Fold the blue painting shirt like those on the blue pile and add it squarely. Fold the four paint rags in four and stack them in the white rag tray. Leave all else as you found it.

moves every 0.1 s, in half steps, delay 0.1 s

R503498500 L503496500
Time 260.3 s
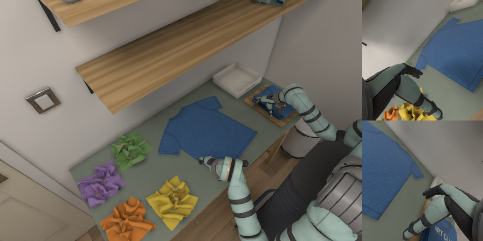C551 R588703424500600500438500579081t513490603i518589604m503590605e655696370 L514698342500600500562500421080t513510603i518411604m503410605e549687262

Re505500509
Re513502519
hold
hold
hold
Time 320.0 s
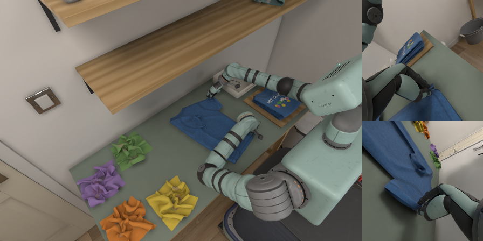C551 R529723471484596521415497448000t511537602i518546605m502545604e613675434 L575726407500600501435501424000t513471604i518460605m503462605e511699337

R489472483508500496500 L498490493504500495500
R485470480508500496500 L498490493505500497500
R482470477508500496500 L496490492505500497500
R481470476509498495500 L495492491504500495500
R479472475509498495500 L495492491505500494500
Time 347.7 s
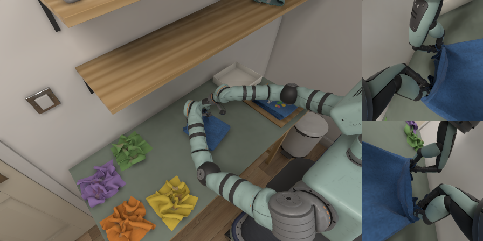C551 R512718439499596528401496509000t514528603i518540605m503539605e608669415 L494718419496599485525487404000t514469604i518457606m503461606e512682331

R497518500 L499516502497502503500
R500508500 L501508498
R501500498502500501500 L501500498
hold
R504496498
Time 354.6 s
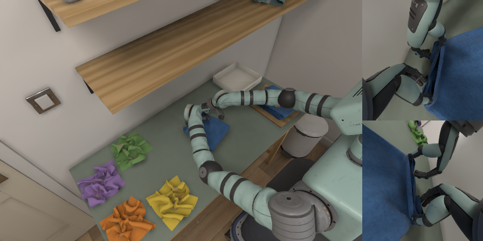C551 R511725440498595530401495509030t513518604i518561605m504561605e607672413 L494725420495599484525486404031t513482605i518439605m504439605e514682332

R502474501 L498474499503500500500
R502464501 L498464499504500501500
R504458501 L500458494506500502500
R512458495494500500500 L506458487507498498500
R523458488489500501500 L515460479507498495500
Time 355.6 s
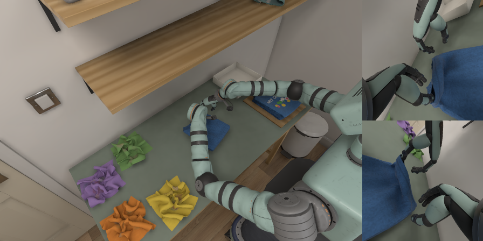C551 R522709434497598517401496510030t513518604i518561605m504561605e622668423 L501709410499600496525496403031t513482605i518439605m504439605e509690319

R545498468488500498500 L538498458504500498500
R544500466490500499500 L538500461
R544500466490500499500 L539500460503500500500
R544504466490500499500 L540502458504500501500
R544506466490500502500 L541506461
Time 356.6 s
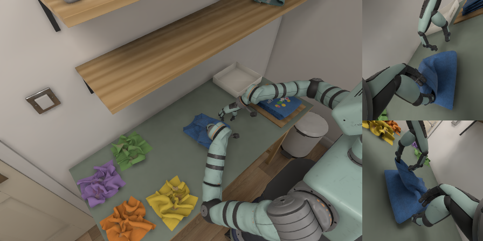C551 R544712417497600501400496509030t513518604i518561605m504561605e642673427 L521711391499600503525503403031t513482605i518439605m504439605e514703303

R504498495
hold
hold
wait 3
R498498499 L498498499
hold
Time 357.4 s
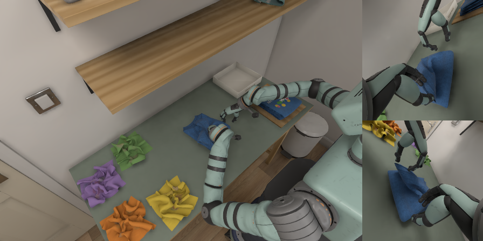C551 R545712416497600500401497510030t513518604i518561605m504561605e642673426 L522712390499600503525503403031t513482605i518439605m504439605e514703302

hold
hold
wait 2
R496496502503498500500t500502500m500499500 L504496493504500501500t500503500i500497500m500497500
R489494504503496500500t500507499i500497500m500498500 L503496487509500502500
R483494504506494500500t500502500i499500500m500499500 L504498480510498503500m500498500
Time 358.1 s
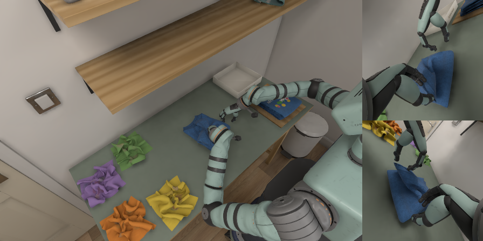C551 R543712417497600501400497508028t513520604i518561605m504560605e641673426 L522712389498600506525506403034t513484605i518437605m504437605e514704300

R478494508507492501500t500499500i500499500 L505500475513498503500
R473492511508490499500 L506498474516498503500
R468492513510488501500 L505498473517498504500
R467494511510488501500 L505500475519498505500
R465496510510490501500 L505502481519498505500
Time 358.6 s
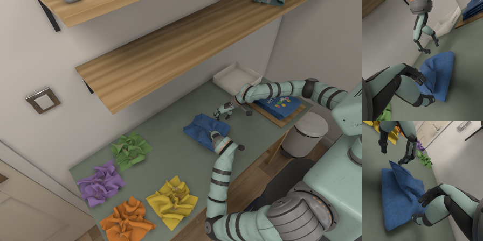C551 R535711421496600509400497498028t513519604i518560605m504559605e633671426 L523712383494598521527522406036t513485605i518436605m504436605e517709288

R465498510510488501500 L504502485517498504500
R465496510510488501500 L502502488517498504500
R464498512510488503500 L502504491519498505500
R461500512510488503500 L504508493519500505500
R460502511510488503500 L504512493519500505500
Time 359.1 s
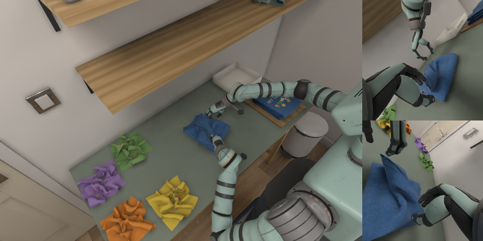C551 R524711424494598517401496486028t513519604i518560605m504559605e623670423 L524714381489592537527539412036t513485605i518436605m504436605e521711277

R460502508510488503500 L502514494520498507500
R461502509510488503500 L502512494520498507500
R464504509509488505500 L504510495519500505500
R470506508509488505500 L501508498515500504500
R474508507509490502500 L502506501510498503500
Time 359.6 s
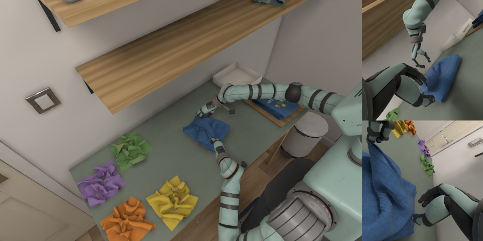C551 R513713427488596524404495474028t513519604i518560605m504559605e613670418 L524717380483583552525555420036t513485605i518436605m504436605e526714268

R476512506509490502500 L501504508
R479514506507490504500 L497502516503500500500
R483516504506492502500 L496500520
R487516503506492502500 L496498520
R492512501 L497498516
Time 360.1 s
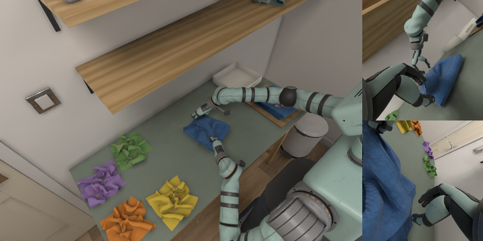C551 R507718429484594529406495465028t513519604i518560605m504559605e607671413 L522719385483582555525557422036t513485605i518436605m504436605e527714271

R496506502503496503500 L498498512
R500502500 L500496506
L502496501
hold
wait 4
R504494498
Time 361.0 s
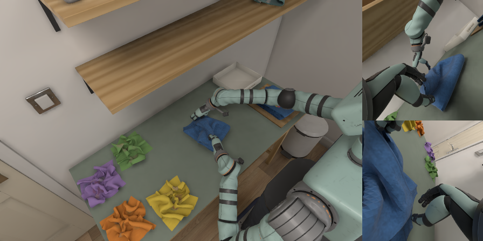C551 R506720429483594530407495463028t513519604i518560605m504559605e606672412 L522719386483582555525557422036t513485605i518436605m504436605e527714273

hold
hold
hold
R501500498 Lt500494500i500505500m500505500
R501504498 L500498500
R501508498 Lt500494500i500505500m500505500
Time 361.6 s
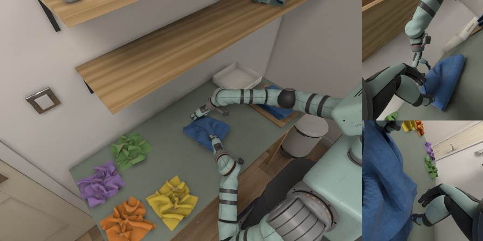C551 R506720429483594530407495463028t513519604i518560605m504559605e606672412 L522719387483582555525557422029t513481605i518440605m504440605e527714273

R501512498 Lt500495500i500505500m500505500
R501516498 L503498500t500495500i500505500m500505500
R501516498 L502498501t500495500i500505500m500505500
R500516497 Lt500496500i500505500m500505500
R500518497 L502498501t500495500i500505500m500505500
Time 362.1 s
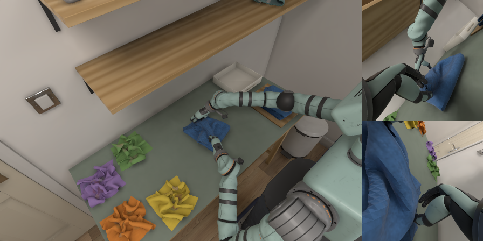C551 R506726429483594530407495463028t513519604i518560605m504559605e604674409 L522719387483582555525557422015t513474605i518447605m504447605e527714273

R501516498 Lt500495500i500505500m500505500
R501512498 Lt500495500i500505500m500506500
R503508497 Lt500495500i500505500m500506500
R503506497 L500498500t500495500i500506500m500506500
Lt500494500i500506500m500506500
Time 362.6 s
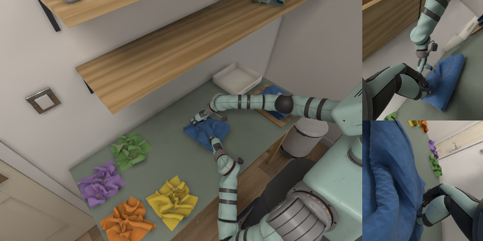C551 R505729429483594530407495463028t512519604i518560605m504559605e603675407 L521719387483582555525557422001t513468605i518453606m504455606e527714273

Lt500493500i500507499m500506500
Lt500492499i500508498m500506499
Lt500488496i499508497m500505497
L503496500t502472489i497518492m501511494
Rt502501501 Lt504460480i496526486m502514492
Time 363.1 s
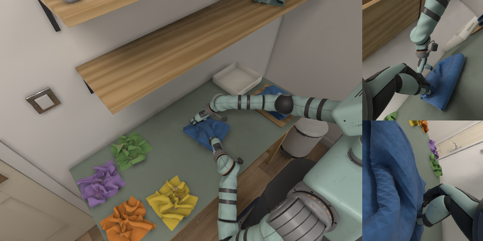C551 R505729429483594530407495463028t512518604i518560605m504559605e602675407 L521719387483582555525557422000t514467606i519456606m503459606e527714273

Lt505458476i495528484m502515491
Li495528484m502513492
Lt504461477
Rt502501500
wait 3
Rt503501499
Rt501507499i500496500m500495500
Rt501506500
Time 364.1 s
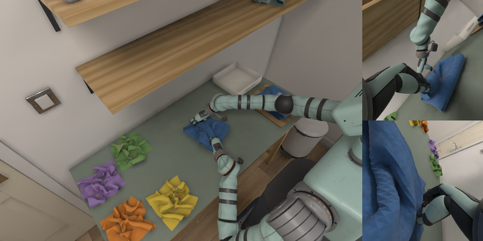C551 R505729429483594530407495463028t512519604i518560605m504559605e602675407 L522719387483582555525557422000t514463605i519455606m503461605e527714274

Rt500505500i500496500m500495500
Rt501505500i500496500m500495500
Rt501505500i500496500m500495500
Rt501505500i500496500m500495500
Rt501505500i500496500m500495500
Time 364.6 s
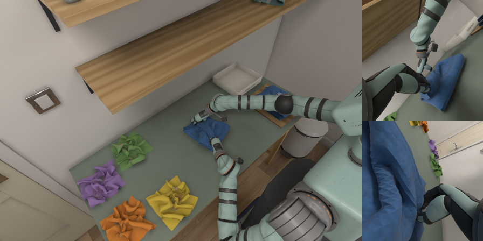C551 R505730429483594530407495463015t512525605i518553605m504551605e602675407 L522719387483582555525557422000t514463605i519455606m503461605e527714273

Rt501506500i500496500m500495500
Rt501506500i500496500m500495500
Rt501506500i500495500m500494500
Rt501506500i500495500m500494500
Rt501507500i500495500m500494500
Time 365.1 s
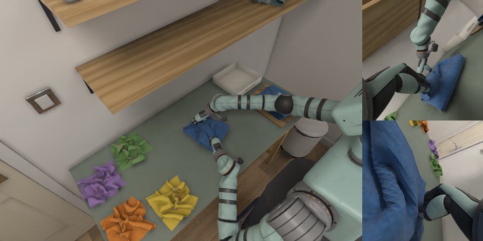C551 R505730429483594530407495463002t511531605i518547606m504543606e602675407 L521719387483582555525557422000t514463605i519455606m503461605e527714273

Rt501508499i500494499m500495499
Rt501504499i500494499
Ri500493498m500496498
hold
Rt503519493i498491496m501493496
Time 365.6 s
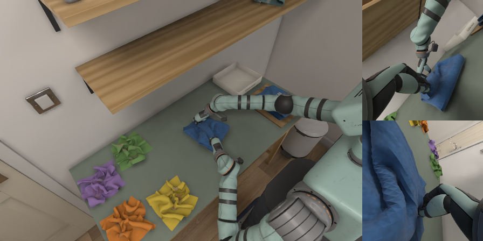C551 R505730429483594530407495463000t511530606i519543606m503541607e602675407 L521719387483582555525557422000t514463605i519455606m503461605e527714273

Rt505532486i497484492m502488493
Rt507542477i497477487m502485491
R503498500t507541477
hold
hold
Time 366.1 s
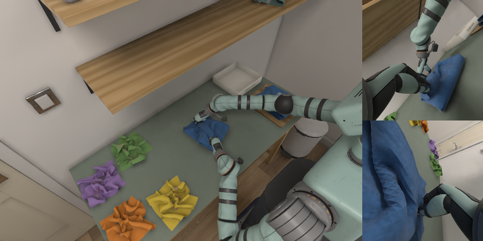C551 R505730429483594530407495463000t511533605i518543606m503541607e602675407 L521719387483582555525557422000t514463605i519455606m503461605e527714273

hold
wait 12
R504490498 L500494500
R506484500 L499490502
R508476499 L499486502
R510468501 L499484502
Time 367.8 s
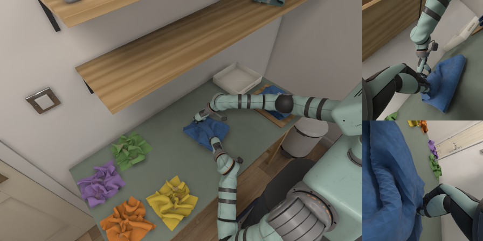C551 R506727429483594530407495463000t511533605i518543606m503541607e604675409 L521718387483582555525557422000t514463605i519455606m503461605e526714274

R510466501 L497482503
R510466501 L497482503
R508472499 L499486502
R506480500 L499488502
R504488498
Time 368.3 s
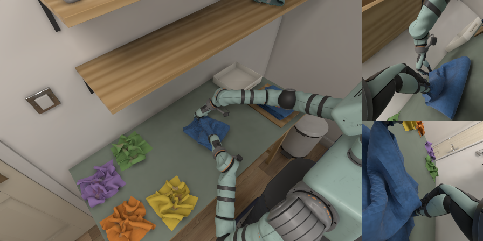C551 R507720430483594530407495463000t511533605i518543606m503541607e607672412 L520714388483582555525557422000t514463605i519455606m503461605e524713276

hold
hold
hold
R506492500498502499500 L502492501497500500500
R508486499498504499500 L500486503496500499500
R513480500497508500500 L498480506494500498500
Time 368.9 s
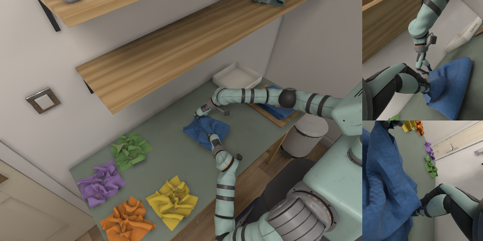C551 R508719430484594530407495465000t511533605i518543606m503541607e608672413 L520713389483583553525556421000t514463605i519455606m503461605e523713277

R517476501497510500500 L496474507491500498500
R518474500496510499500 L495472509490500499500
R518472500496512499500 L494470510490500497500
R518470500496512499500e514484517 L494470510488500495500
R518472500496512499500 L493472512488500498500t505464478
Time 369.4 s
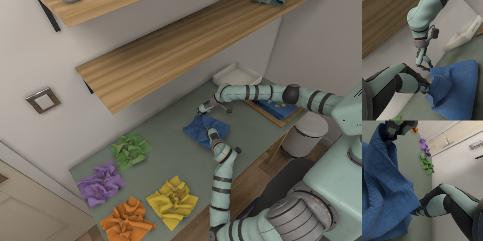C551 R512712430487595528403494475000t511534605i518543606m503541607e613669418 L518706391486588545527547416000t513461605i519456606m503461605e518710286

R518472500496512499500 L491474514488500498500e476480538
R518472500496512499500 L491474514490500497500
R520474498496512499500 L491478514490500497500
R518476497496512499500 L491480514488500495500
R518478497496512499500 L490480515487500497500
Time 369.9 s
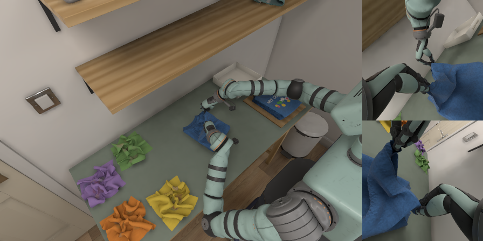C551 R517706430491596525401495487000t511535605i518543606m503539606e617666421 L515701395489593536528537412000t514461605i519456606m503461605e513705295

R518478497496512499500 L490482515488500498500
R518478497497512500500 L490482515490500497500
R517478496496512502500 L489482517490500497500
R517478496494512500500 L487484518488500498500
R517480496496512499500 L487486518488500498500
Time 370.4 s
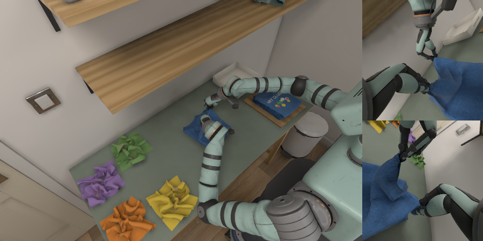C551 R522701430494597522400494499000t511535605i518544606m503539606e621664424 L511697400492596525529526408000t514461605i519456606m503461605e509699305

R517482496496512499500 L486486517490500497500
R516482493496512499500 L485486518490500497500
R516482493497512500500t507535479i497475486 L486488517490500497500
R515484494497512500500 L487490515491500498500
R511488496497508500500 L491492511493500499500
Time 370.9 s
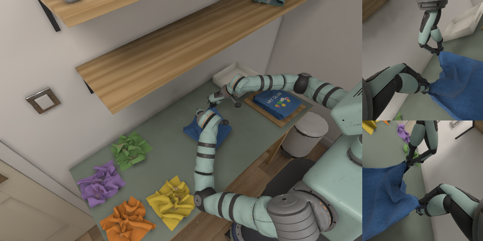C551 R526697429497598519401495511000t511538604i519544606m503536604e623663425 L507695405495599515529516406000t514461605i519456606m503462605e507693312

R507490495497504500500 L494494508496498499500
hold
L500496500500500500500
hold
hold
hold
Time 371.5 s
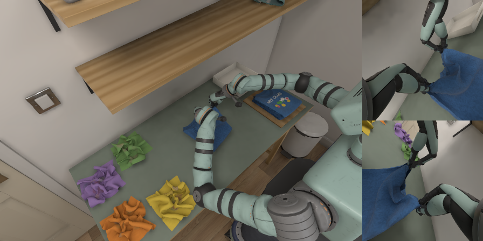C551 R526696428497598518401495513000t511538604i519544606m503536604e624662426 L506695406496599513530514406000t514461605i519456606m503462605e507691314

hold
hold
hold
hold
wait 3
R502500501500502500500 L498498499499500502500
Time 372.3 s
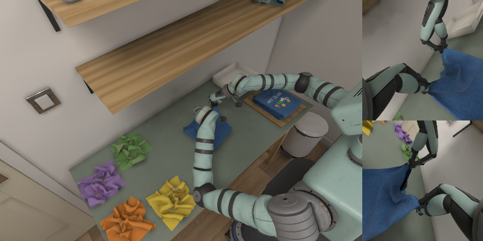C551 R526696428497598518401495512000t511538604i519544606m503536604e624662426 L506695406496599513530514406000t514461605i519456606m503462605e507691314

R498502506500504500500 L493502502497500500500
R495506509502504501500 L488506505496498502500
R494508513503504500500 L486510507496498502500
R493512518503506500500 L485512508493498502500
R491512516503508500500 L482512509493498502500
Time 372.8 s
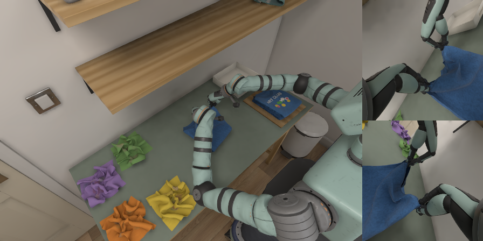C551 R525699432498598519402495517000t511538604i519544606m503536604e622663425 L502698407494599508531510405000t514461605i519456606m503462605e507690316

R491512516503508500500 L479512509493498502500
R491512516500506500500 L479512509492498504500
R492512519502506501500 L481512510493498502500
R492512519503506500500 L481512510493498502500
R491512516503506500500 L484512507493498502500
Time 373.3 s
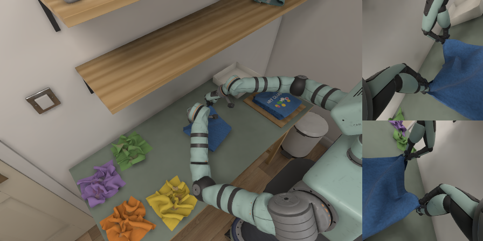C551 R522703437500598520403495523000t511538604i519544606m503536604e618665423 L496702410493600501533503406000t514461605i519456606m503462605e506687319

R493508515503506500500 L485510506493498502500
R497506510 L488506505
R498502506502504501500 L492502504499500502500
L497500500499500502500
hold
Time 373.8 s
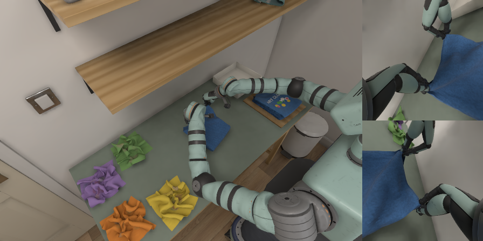C551 R520705440500598522404495527000t511538604i519544606m503536604e616665422 L493705412492600497533500406000t514461605i519456606m503461605e507685321

hold
R501498498
hold
L501496498
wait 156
R500500497 L505500504
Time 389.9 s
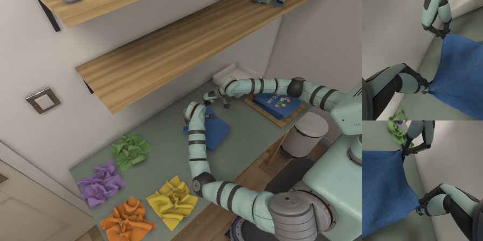C551 R520706440500598522404494527000t511538604i519544606m503536604e616665421 L493705412492600497533500406000t514461605i519456606m503461605e507685321

R494504495 L508502509
R490510494 L508506515497500500500
R486512491501500498500 L509510518496500499500
R485516493 L509514521
R487516494 L507514519498500499500
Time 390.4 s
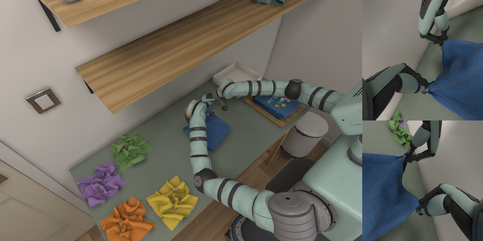C551 R516709439501598522404495527000t511538604i519544606m503536604e612666419 L494708416492600495534498406000t514461605i519456606m503461605e509684326

R490516497502500501500 L506514515497500500500
R491516498 L504514511497500500500
R494516500503500500500 L501514508497500497500
R496514502 L498514506497500497500
R499512504 L494514500497500500500
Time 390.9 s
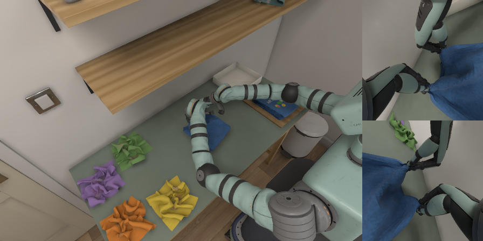C551 R514715439501597523404495527000t511538604i519544606m503536604e609668416 L494713420494599491533494406000t514461605i519456606m503461605e511682329

R504512508 L490514497497500500500
R508512509503500500500 L487514494
R506512508 L486514491497500500500
R506512508 L486514491496500499500
R506512508 L486514491
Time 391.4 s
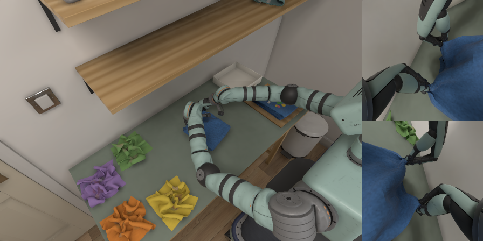C551 R515719442501597524404495526000t511538604i519544606m503536604e609670415 L491718419495599488533491406000t514461605i519456606m503461605e511682329

R505512507 L488514493497500497500
R503512505503500500500 L490514494496500499500
R502510504 L491514495
R502510501 L494512495497500500500
R504510501 L494512495
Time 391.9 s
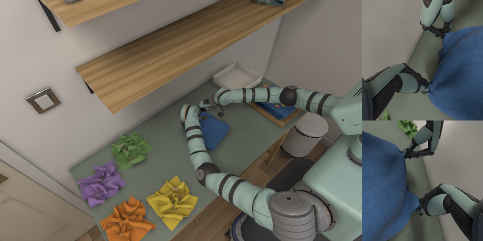C551 R515723444502597525404495526000t511538604i519544606m503536604e609671414 L487723417496599485533487406000t514461605i519456606m503461605e511682330

R504508501503500500500 L494510495498500499500
R503506500 L497506495
R503504500 L498502496
L500500497499500502500
hold
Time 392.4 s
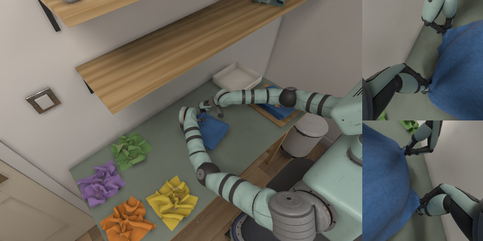C551 R515726445502596527404495526000t511538604i519544606m503536604e608672414 L486725417496599484533486407000t514460605i519456606m503461605e511682330

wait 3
L503496497
hold
L503496497
hold
hold
L504496498
R504496498 L506496500
L507496501
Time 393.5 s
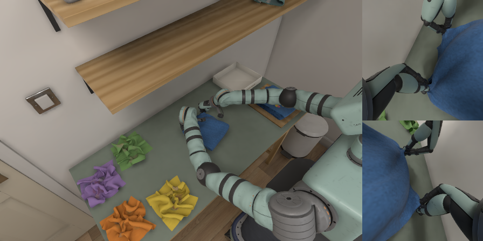C551 R515725445502596526404494526000t511538604i519544606m503536604e609672414 L486725417496599484533486407000t514460605i519456606m503461605e511682330

R506496500 L509496502
L510496501
R504496498 L508496499
R504496498
hold
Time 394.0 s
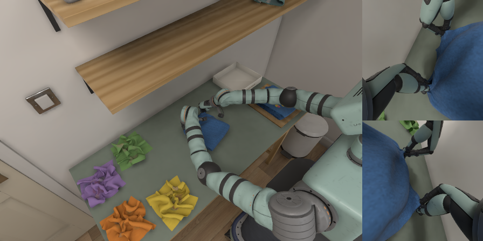C551 R516725445502596526404494526000t511538604i519544606m503536604e609672414 L488725418496599484533486407000t514460605i519456606m503461605e512682330

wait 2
L501496498t504465479i495525486
Rt505522488i497485492m500499497 Lt502478488i496517491m501504496
R501496498t502497498i499506499m499516502 L501494498t500504499i499499498m500489499
R501494498t502483500i499517500m499523501 L500494500t499518500i499482500m500480500
R501494498t502474502i498520500 Lt498524501m499477501
Rt502474501i498517499m501514500 L501494498t497530500i498482498m500479500
